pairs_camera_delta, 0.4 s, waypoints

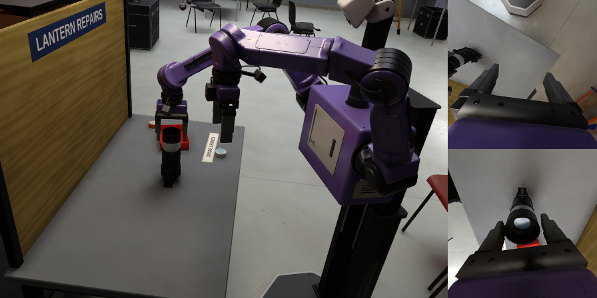R -174 -42 1289, -8 87 49, -99 -2 -12, 74. L -5 -53 972, -8 86 50, 20 50 -84, 94. Base. Camera 782, 8 -87 -49

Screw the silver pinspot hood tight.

R: position x=+0 y=-1 z=+0 rotation rx=+5.0 ry=-52.2 rz=-29.6 | L: position x=+0 y=+0 z=+0 | base forward=+0 left=+0 turn_left=+0.0
